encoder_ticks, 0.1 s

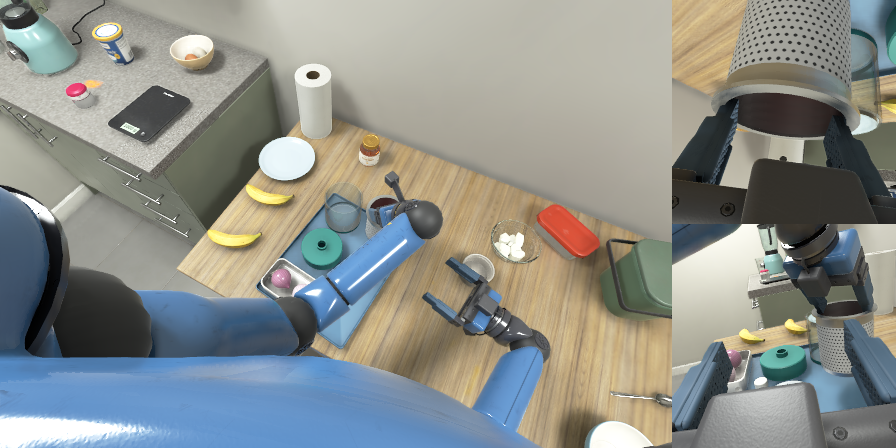R joints 29 -10 83 96 -98 -106, 401 -144 213, 39 91 13, 92 -39 1, 94. L joints -37 18 84 -34 -85 -115, 569 7 186, 53 31 -79, -51 86 -1, 73. Torso joints 768. Base. Camera 94 17 917, 48 13 -87, 26 -97 0
2381,1937,2996,3137,932,840,94,1630,2248,3000,1658,1077,743,73,768,0,0,2048

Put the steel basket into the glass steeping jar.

2381,1937,2996,3136,932,839,94,1640,2268,3068,1646,992,717,83,768,0,0,2048
